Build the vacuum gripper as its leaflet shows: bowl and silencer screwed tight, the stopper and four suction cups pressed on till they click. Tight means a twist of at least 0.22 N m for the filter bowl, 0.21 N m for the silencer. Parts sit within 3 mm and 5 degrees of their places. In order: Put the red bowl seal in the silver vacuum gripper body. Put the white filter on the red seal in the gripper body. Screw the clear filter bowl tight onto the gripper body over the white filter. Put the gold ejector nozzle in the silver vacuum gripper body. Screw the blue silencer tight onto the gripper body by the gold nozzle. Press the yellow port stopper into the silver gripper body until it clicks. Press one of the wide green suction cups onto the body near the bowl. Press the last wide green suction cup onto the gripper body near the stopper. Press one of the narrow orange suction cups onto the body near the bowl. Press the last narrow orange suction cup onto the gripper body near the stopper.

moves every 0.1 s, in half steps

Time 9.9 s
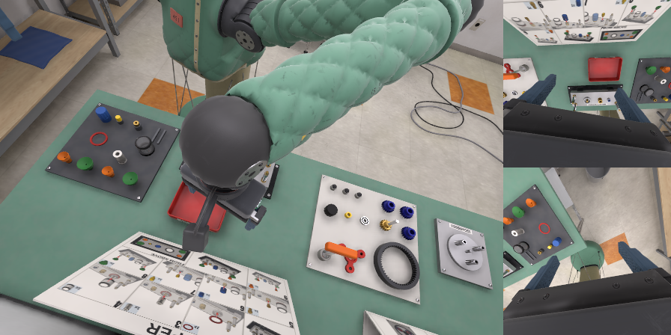C563 R370604385500600500415500553110e296604471 L503603282500600500415500553110e598550367

R498498504 L500496504
B499501505
B496505517
B492509532
B488513546
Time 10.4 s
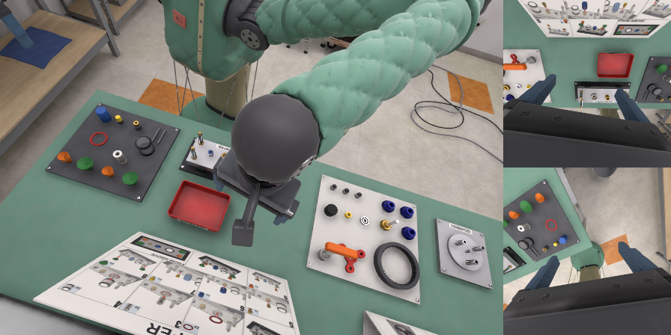C563 R380605378500600500412500548110e300604462 L520603285500600500412500547110e608550374

R510494503 B484517558
B482519566
B481519570
B482519569
B483518565
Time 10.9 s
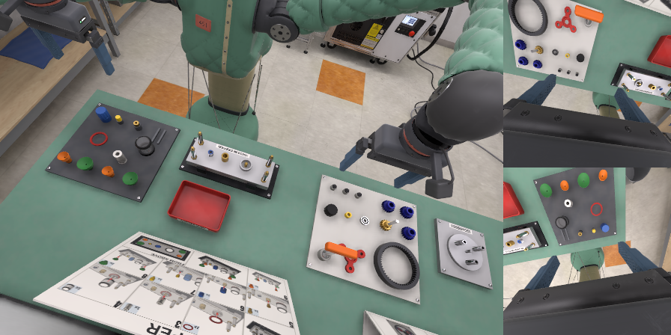C563 R427604361500600500403500525110e327604423 L586603305500600500403500525110e647550410

B486515555
B489512541
B493508527
B497503512
hold
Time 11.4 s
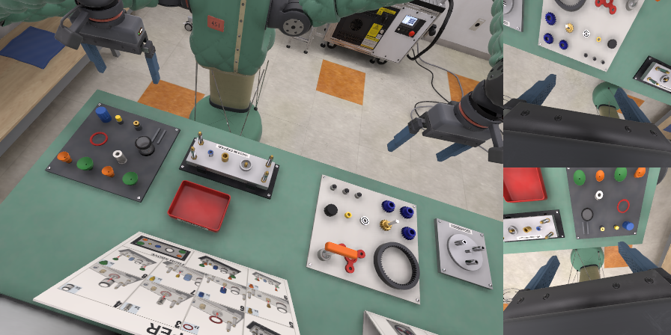C563 R448604357500600500401500514110e345605406 L611603318500600500401500514110e663549433

hold
hold
L505498504
hold
hold
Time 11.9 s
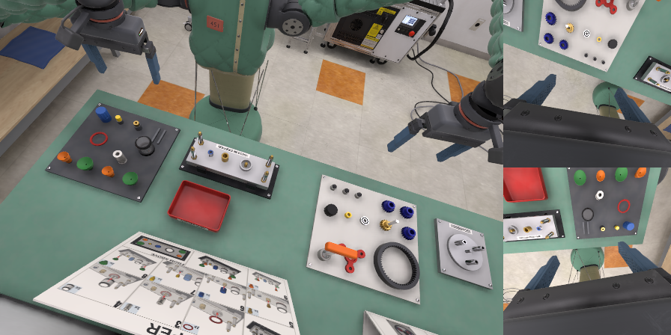C563 R448604357500600500401500514110e346604405 L612604318500600500401500514110e664550434

hold
R484516501500502500496e487500514 L496496503 B500500500
R470532501500502500492e473488533
R462540501500504500500e464480547
R456544499498504499486e463474553
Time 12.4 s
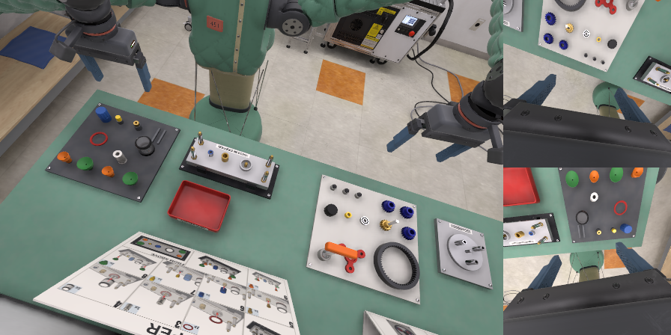C563 R443611357500600501401499516102e340601412 L611604318500600500401500514110e664550434

R450556498498506499500e460478558
R442566496500506500493e460498554
R435574497500506500500
R434576494500508500492
R431580495500508500500
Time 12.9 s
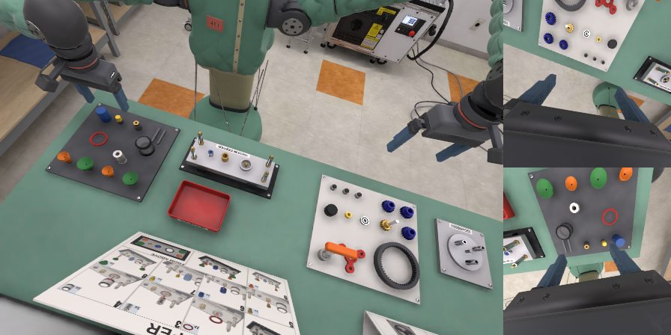C563 R426631354500600501403499523080e329604427 L611604318500600500401500514110e664550434

R435578497498506499494
R438578499498506499500e471542541
R441578498500506500495e474536539
R448574497500506500500
R457570497500504500500
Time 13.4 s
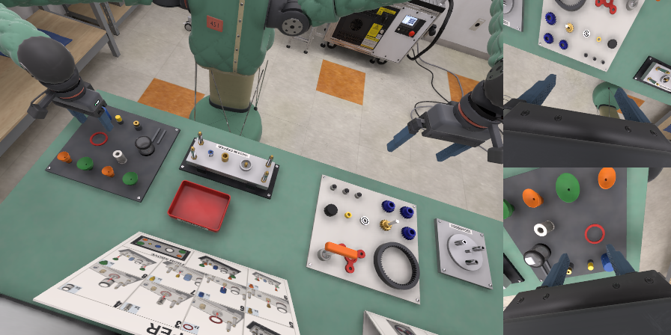C563 R412651353500600500404500527069e320614438 L611603318500600500401500514110e664550434

R465560498500504500500
R473554500500504500497
R482542500500502500507
R491530500
R496518503
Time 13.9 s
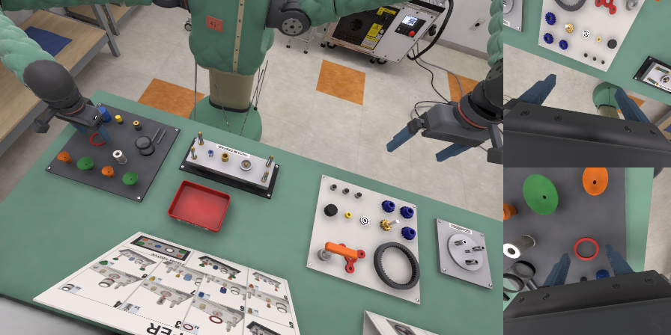C563 R405665353500600501404500529066e318620443 L611603318500600500401500514110e664550434

R498510504
R499502502
hold
R499498502
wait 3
R499496502
R500494504
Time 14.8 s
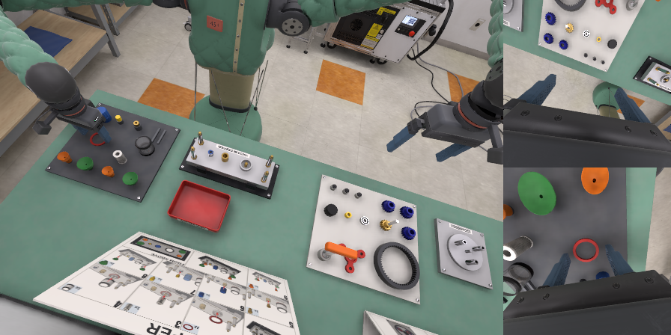C563 R405666353500600501404500529066e318621443 L611604318500600500401500514110e664550434

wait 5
R499498502
hold
hold
R500506500
R501512498497500501500
R501514498e504498491
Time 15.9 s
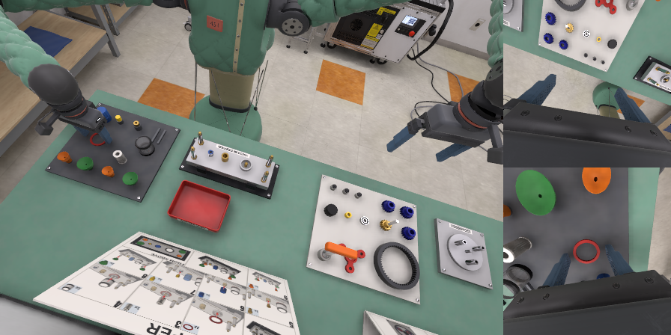C563 R406667352500600500404500529066e318622443 L611604318500600500401500514110e664550434

R500508500e504500491
Re504502491
R499500502
hold
R499498502500502500484
hold
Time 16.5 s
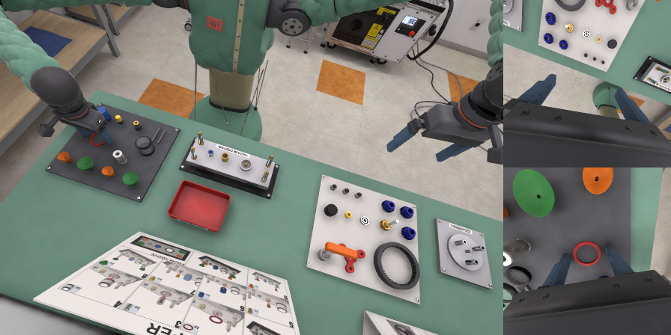C563 R406669352500600500404500530066e318621443 L611604318500600500401500514110e664550434

hold
hold
hold
hold
R499498502500500500495
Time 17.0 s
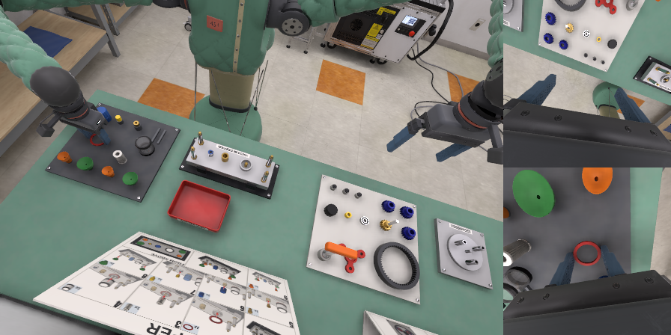C563 R406668352500600500405500530050e318621443 L611604318500600500401500514110e664550434

hold
hold
hold
R506478501
R516460499
R529454496
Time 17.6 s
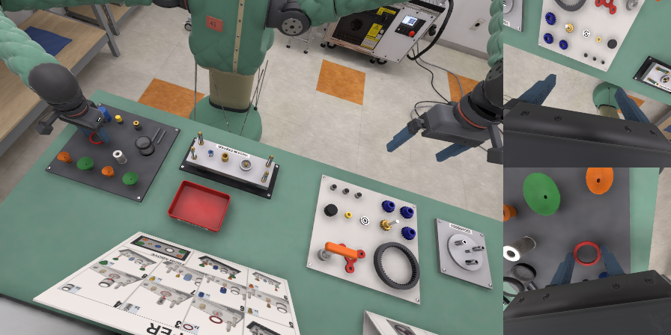C563 R407665352500600500405500530049e319620441 L611603318500600500401500514110e664550434

R540456495
R553454492
R566450488
R578454487e541474431
R591458487e549470424
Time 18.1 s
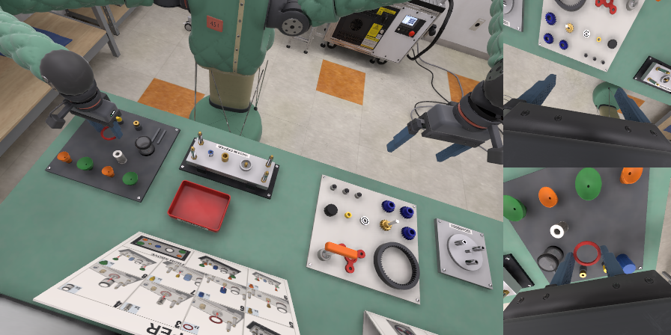C563 R420654349500600500405500530049e326614428 L611604318500600500401500514110e664550434

R599462484
R602466483
R603468481
R600468482e570482421
R599468484e572476426
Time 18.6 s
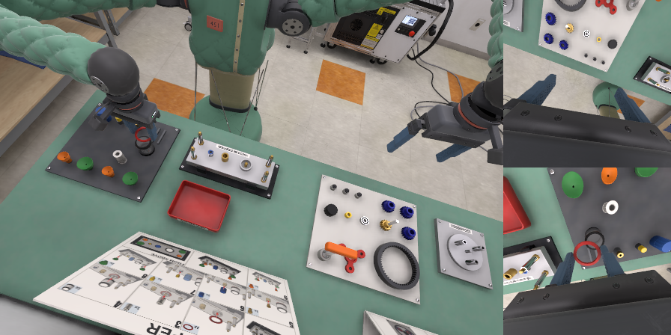C563 R450644344499600500405499530049e343607407 L611604317500600500401500514110e664550434

R602466483e578474427
R602466483
R602468483
R601468485
R601468485e589480441
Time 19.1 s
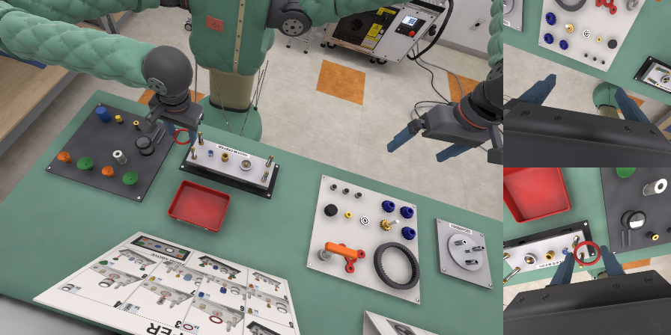C563 R478636339499600500405499530049e364600390 L611604318500600500401500514110e663550434

R600468482e594478444
R597468483e594482448
R599474484e597482452
R595482484
R580496486
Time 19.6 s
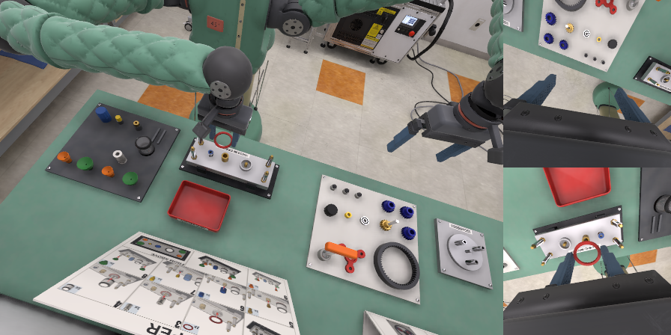C563 R505630334499600500405499530049e388594378 L611604318500600500401500514110e663550434

R570508490
R555526492
R541538493
R529552496
R518560500
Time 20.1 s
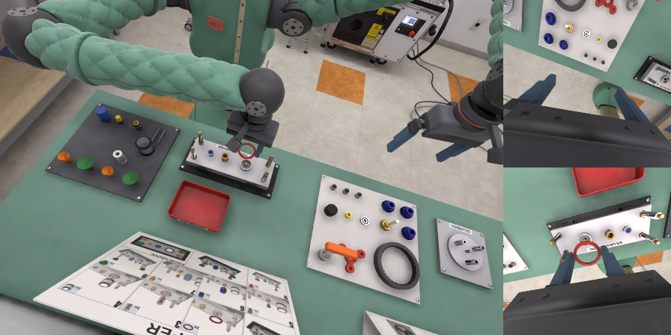C563 R519638331499600500405499530049e400597372 L611604318500600500401500514110e663549434

R506560501
R501552503
R499542502
R499532502
R498522504
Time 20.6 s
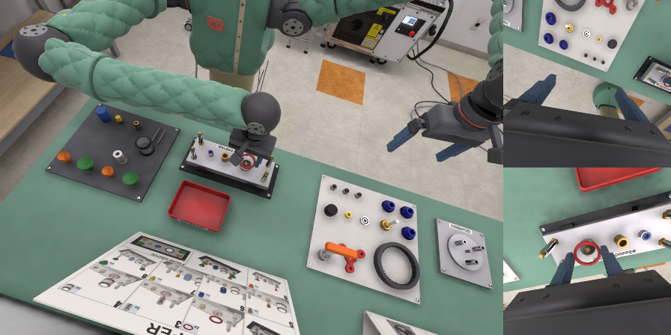C563 R520652331500600500405500530049e401605371 L611604318500600500401500514110e663549434

R496510503
R497502501
hold
hold
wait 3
R496496503
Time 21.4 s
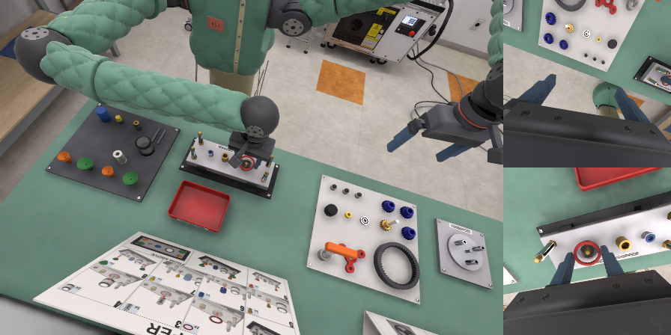C563 R520654331500600500405500530049e400606371 L611604318500600500401500514110e663549434

hold
hold
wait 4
R499500502e508502497
R500504504
R500504504
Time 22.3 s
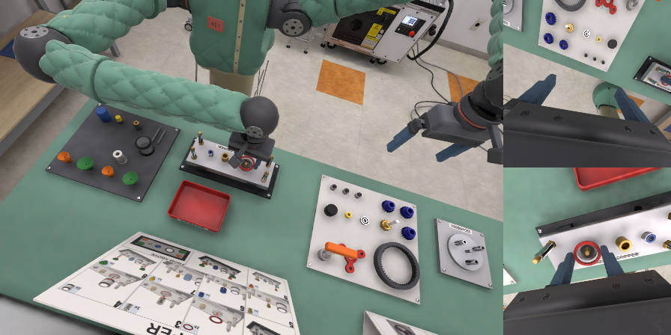C563 R520655331500600500405500530049e400605371 L611604318500600500401500514110e663550434

R499506502
R499506502
R499508502
R498510504
R498518504501500498500
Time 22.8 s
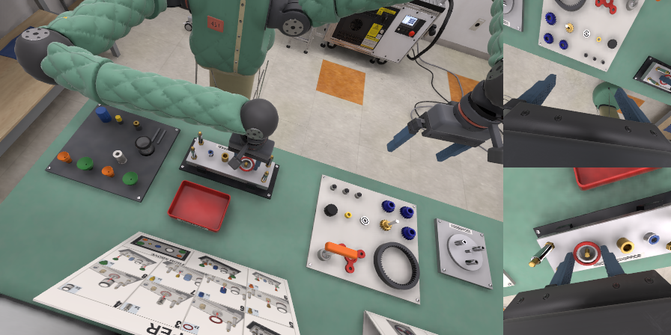C563 R520657331499600500405499530050e400606371 L611603318500600500401500514110e663550434

R499516502
hold
hold
R499504502500500500515
R499504502500500500512
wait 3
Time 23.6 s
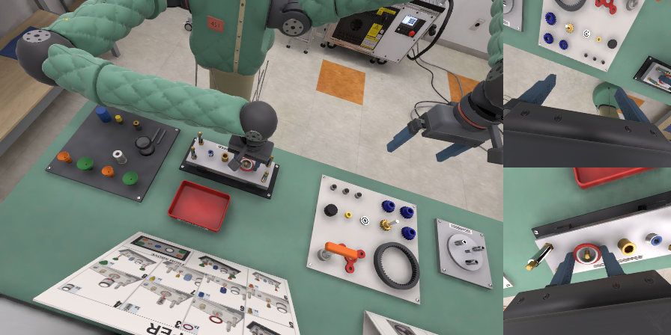C563 R520658331499600500405499530049e400607370 L611604318500600500401500514110e663550434

hold
R499504502
hold
hold
hold
